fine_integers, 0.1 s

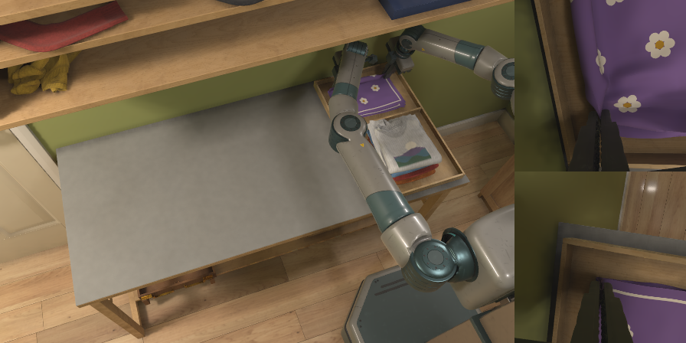R 861 -112 834, 23 0 -97, -97 0 -23, 4. L 862 100 834, 24 0 -97, -97 1 -24, 4. Base. Camera -118 738 2191, 47 -15 -87, -32 -95 -1
86057,-11171,83410,-20916,20975,-2432,426,86222,9980,83430,-20853,21009,-2494,384,0,0,0

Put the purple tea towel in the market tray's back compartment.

86437,-11216,83221,-20878,20920,-2629,1426,86500,9930,83243,-20881,20849,-2626,1884,23,0,1
